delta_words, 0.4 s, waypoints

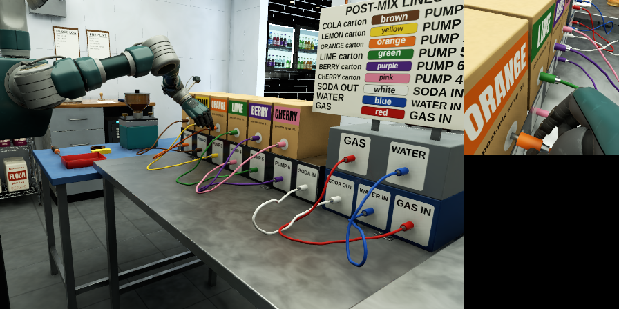R -84 204 1353, 42 86 30, 59 0 -81, 4, tips 16 33 124, 16 59 126, 6 45 63, -10 43 56, -22 42 51. Base. Camera 1195, 1 23 97, 100 -3 0

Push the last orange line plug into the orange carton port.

R right 3 away 1 tipaway 0 close 4t504537482i507465481m500500501r500500500l500500500 B500500500
